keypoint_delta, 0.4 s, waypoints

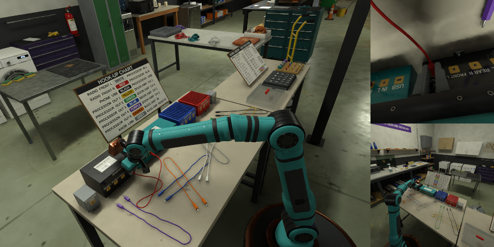R -292 766 735, -31 93 21, -56 0 -83, 12. Base. Camera 815, -3 57 82, 100 5 0

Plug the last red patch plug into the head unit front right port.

R500501501510499513492499487 B500500500
